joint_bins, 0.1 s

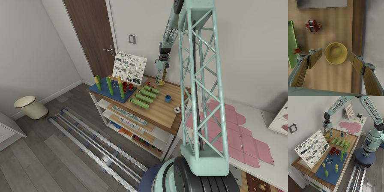R joints 20 43 91 -1 45 -48, 828 -293 67, 0 -1 -100, 49 -87 1, 110. Torso joints 31. Base. Head -20 43. Camera 58 182 666, 69 -25 -68, -34 -94 0

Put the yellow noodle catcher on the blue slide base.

129 129 128 130 128 125 159 128 128 128 128 128 128
